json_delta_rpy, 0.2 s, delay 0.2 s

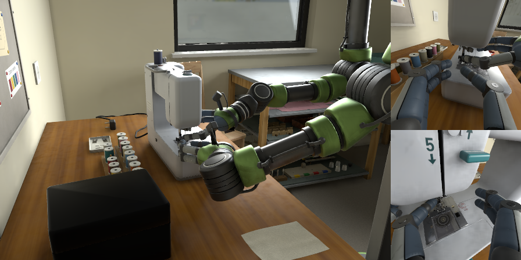R 591 -172 113, 92 -25 -32, -20 -96 18, 72, tips 0 -45 145, 12 44 147, -12 44 147. L 603 -60 106, 42 -90 -11, -91 -42 0, 16, tips 0 17 145, 12 -16 146, -12 -16 146. Base. Camera 721 726 433, -16 -93 -34, -99 17 0

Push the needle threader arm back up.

{"right": {"position": {"x": 0.0, "y": -0.6, "z": 0.0}}, "left": {"grip": 0.13}}
